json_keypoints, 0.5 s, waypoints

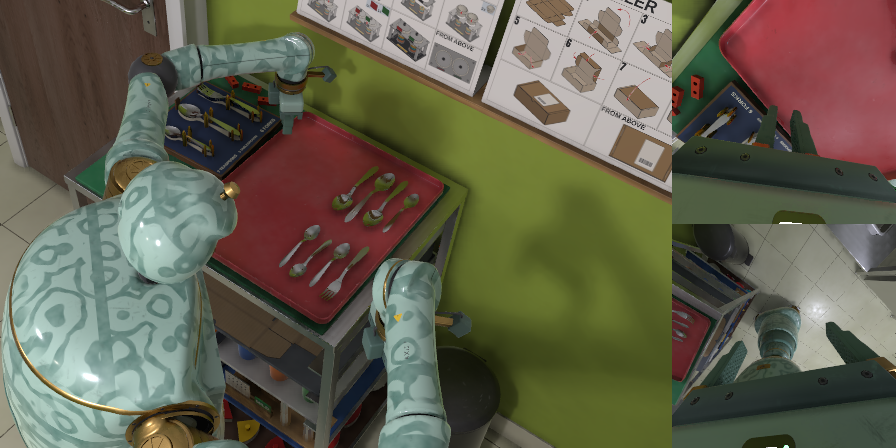R 386 -141 1151, 0 0 -100, 0 -100 0, 110. L 408 617 965, -2 8 -100, -15 -99 -8, 20. Base. Camera 74 -727 2225, 22 62 -75, 96 -26 7
{"right": {"points": [386.7, -141.3, 1271.3, 386.5, -76.4, 1151.2, 386.5, -206.4, 1151.4]}, "left": {"points": [410.8, 606.7, 1084.3, 405.2, 597.1, 963.2, 411.1, 636.1, 966.3]}, "base": [0.0, 0.0, 0.000]}

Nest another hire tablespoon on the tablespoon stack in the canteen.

{"right": {"points": [386.6, -141.6, 1271.3, 386.5, -76.6, 1151.3, 386.5, -206.6, 1151.3]}, "left": {"points": [504.9, 500.3, 1077.4, 519.1, 489.8, 957.1, 499.9, 524.4, 958.3]}}
